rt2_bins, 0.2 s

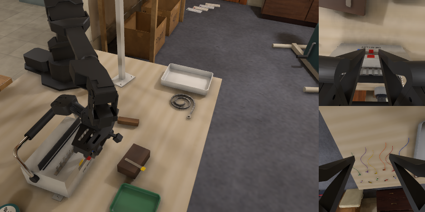R 396 -471 201, -1 -4 -100, 4 100 -4, 66. L 429 136 87, -20 -2 -98, 9 -100 1, 25. Camera 735 -211 631, -28 71 -65, 91 42 6

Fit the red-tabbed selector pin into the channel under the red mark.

0 128 128 128 128 128 128 0 135 129 147 128 128 129 159
